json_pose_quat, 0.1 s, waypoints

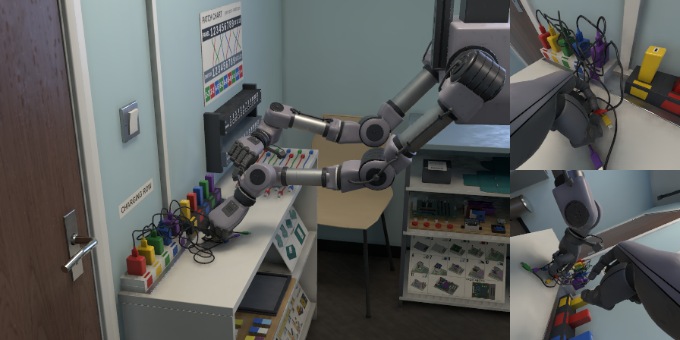R 677 47 147, 54 48 -69, -9 85 52, 6, tips 21 28 125, 22 65 125, 5 34 76, -11 33 67, -26 33 61. L 706 194 18, 27 -34 -90, -65 -75 9, 0, tips 15 -37 108, 22 -58 109, 5 -45 65, -12 -42 57, -28 -39 52. Base. Camera 319 1753 785, 16 -93 -34, -99 -16 -3
{"right": {"position": [0.677, 0.047, 0.147], "rotation": [0.286, 0.035, 0.918, 0.274], "gripper": 0.006, "thumb": [0.021, 0.028, 0.125], "index": [0.022, 0.065, 0.125], "middle": [0.005, 0.034, 0.076], "ring": [-0.011, 0.033, 0.067], "little": [-0.026, 0.033, 0.061]}, "left": {"position": [0.706, 0.194, 0.018], "rotation": [0.116, 0.918, -0.330, 0.189], "gripper": 0.000, "thumb": [0.015, -0.037, 0.108], "index": [0.022, -0.058, 0.109], "middle": [0.005, -0.045, 0.065], "ring": [-0.012, -0.042, 0.057], "little": [-0.028, -0.039, 0.052]}, "base": [0.000, 0.000, 0.000]}

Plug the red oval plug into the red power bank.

{"right": {"rotation": [0.285, 0.039, 0.918, 0.272], "ring": [-0.010, 0.033, 0.067], "little": [-0.026, 0.033, 0.060]}, "left": {"position": [0.705, 0.167, 0.043], "rotation": [0.166, 0.888, -0.365, 0.226], "thumb": [0.016, -0.040, 0.107], "index": [0.022, -0.055, 0.108], "ring": [-0.012, -0.042, 0.058], "little": [-0.027, -0.039, 0.053]}}
